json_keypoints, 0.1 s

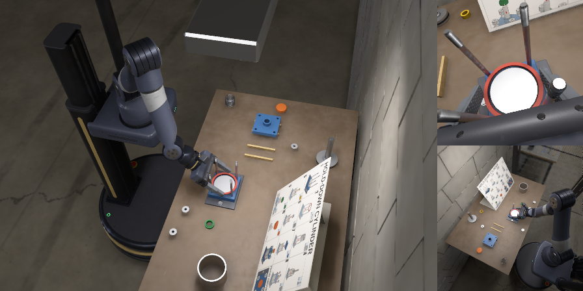R 478 -228 57, 77 0 -64, 1 -100 1, 91. Base. Camera 755 -1036 1345, -21 58 -78, 96 27 -5
{"arm": {"points": [385.5, -228.4, 133.6, 477.4, -173.1, 56.5, 478.1, -283.6, 57.2]}, "base": [0.0, 0.0, 0.000]}

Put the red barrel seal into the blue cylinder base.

{"arm": {"points": [385.4, -229.5, 129.1, 477.4, -179.9, 52.1, 478.0, -278.9, 52.7]}, "base": [0.3, -0.1, 0.001]}
